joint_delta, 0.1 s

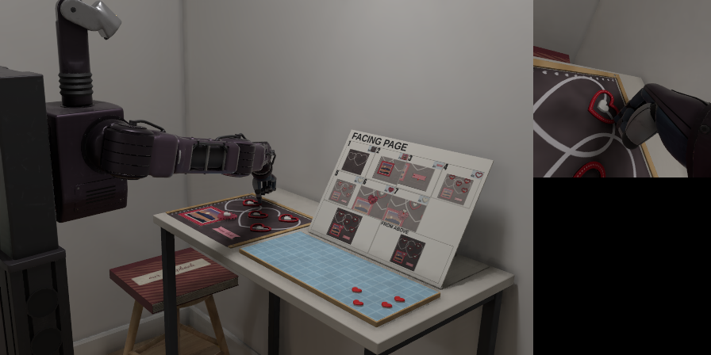R joints 78 -2 -92 38 80 -42 5, 657 93 16, 2 1 -100, 80 60 2, 0, tips 18 37 68, 14 41 105, 5 36 63, -9 34 55, -19 33 50. Torso joints 597. Base. Camera -481 -1122 564, 67 69 -27, 72 -69 1

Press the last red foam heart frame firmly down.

R508500500511495492514500t501501501i500499500m500500500r500500500l500500500 B500500500
